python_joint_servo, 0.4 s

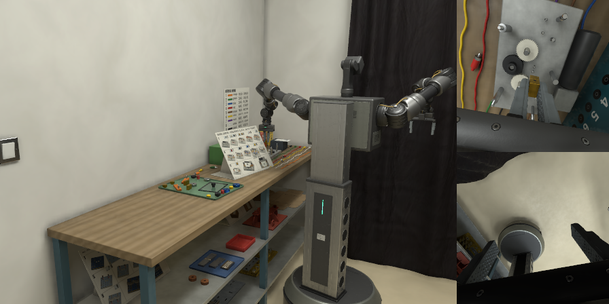R joints 124 27 -124 91 -73 30 149, 568 -274 257, 0 0 -100, 0 -100 0, 110. L joints -26 114 -13 82 -51 26 110, 352 720 120, 0 -1 -100, -27 96 -1, 14. Torso joints 763. Base. Camera -1948 -831 612, 75 63 -20, 64 -77 0
right.servo_j([2.163, 0.477, -2.169, 1.581, -1.267, 0.516, 2.595])
right.gripper.move(0.110)
left.servo_j([-0.460, 1.981, -0.227, 1.432, -0.893, 0.462, 1.915])
left.gripper.move(0.014)
torso.move(0.763)
base.move(0.000, 0.000, 0.000)

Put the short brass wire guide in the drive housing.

right.servo_j([2.163, 0.481, -2.168, 1.584, -1.267, 0.514, 2.596])
left.servo_j([-0.643, 1.937, -0.146, 1.404, -0.787, 0.415, 1.944])
left.gripper.move(0.000)
